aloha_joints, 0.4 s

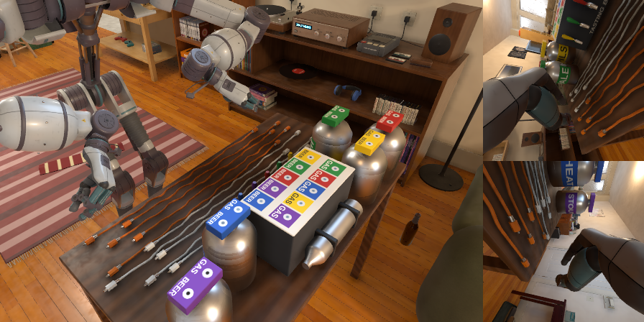R joints 101 61 -122 132 4 -111 67, 516 -411 126, 2 -84 -54, 100 -2 7, 14, tips 21 33 153, 23 80 155, 8 54 93. L joints 80 49 -83 132 10 -115 56, 571 250 174, 5 66 -75, -100 0 -6, 13, tips 22 -33 153, 23 -79 154, 9 -54 93. Torso joints 479. Base. Camera 1249 -584 781, -51 59 -63, 76 65 -1
[1.393, 0.864, -1.450, 2.307, 0.171, -2.012, 0.971, 0.11, 0.022, -0.033, 0.153, 0.023, -0.079, 0.154, 0.009, -0.054, 0.093, 1.757, 1.060, -2.137, 2.304, 0.075, -1.936, 1.168, 0.12, 0.021, 0.033, 0.153, 0.023, 0.080, 0.155, 0.008, 0.054, 0.093, 0.479, 0.000, 0.000, 0.000]

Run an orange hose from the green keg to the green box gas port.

[1.738, 0.840, -1.981, 2.297, 0.263, -2.015, 1.241, 0.03, 0.022, -0.041, 0.151, 0.025, -0.071, 0.152, 0.009, -0.054, 0.093, 1.730, 1.043, -2.145, 2.275, 0.063, -1.925, 1.191, 0.08, 0.021, 0.037, 0.153, 0.023, 0.079, 0.155, 0.008, 0.055, 0.093, 0.479, 0.000, 0.000, 0.000]
